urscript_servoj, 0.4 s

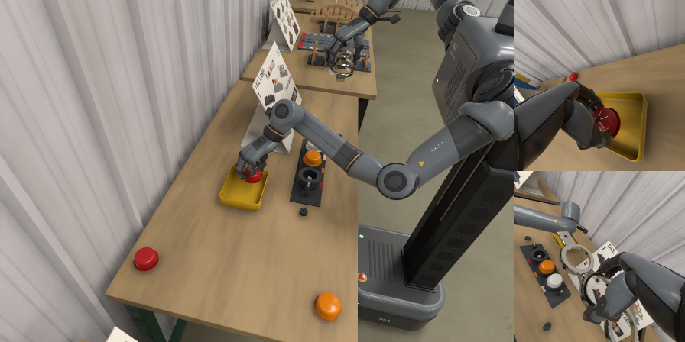R joints 98 95 -79 132 -89 57 -142, 431 -116 329, 0 0 -100, 91 42 0, 70, tips 17 5 124, 28 91 125, 6 91 124, -14 43 56. L joints 31 24 -29 85 1 -91 73, 653 241 86, -2 0 -100, -73 -68 1, 45, tips 17 -14 124, 26 -76 125, 6 -76 125, -14 -43 56. Torso joints 703. Base. Camera 487 961 767, 15 -72 -68, -97 -23 3
servoj([1.7023, 1.6592, -1.3862, 2.2966, -1.5454, 0.9945, -2.4791]) # right
rq_move(69) # right
set_thumb([0.017, 0.005, 0.124]) # right
set_index([0.028, 0.091, 0.125]) # right
set_middle([0.006, 0.091, 0.124]) # right
set_ring([-0.014, 0.043, 0.056]) # right
servoj([0.5442, 0.4250, -0.5127, 1.4869, 0.0214, -1.5853, 1.2813]) # left
rq_move(135) # left
set_thumb([0.017, -0.014, 0.124]) # left
set_index([0.026, -0.076, 0.125]) # left
set_middle([0.006, -0.076, 0.125]) # left
set_ring([-0.014, -0.043, 0.056]) # left
set_torso([0.703])
set_base([0.000, 0.000, 0.0000])

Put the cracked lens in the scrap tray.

servoj([1.7026, 1.6597, -1.3856, 2.2950, -1.5426, 0.9948, -2.4814]) # right
rq_move(108) # right
set_thumb([0.018, 0.026, 0.123]) # right
set_index([0.027, 0.082, 0.126]) # right
set_middle([0.006, 0.081, 0.124]) # right
set_ring([-0.013, 0.043, 0.056]) # right
servoj([0.5609, 0.4112, -0.5215, 1.4165, -0.0003, -1.5449, 1.3217]) # left
rq_move(174) # left
set_thumb([0.018, -0.030, 0.121]) # left
set_index([0.025, -0.068, 0.124]) # left
set_middle([0.006, -0.068, 0.122]) # left
set_ring([-0.013, -0.043, 0.056]) # left
set_base([0.000, 0.000, -0.0002])
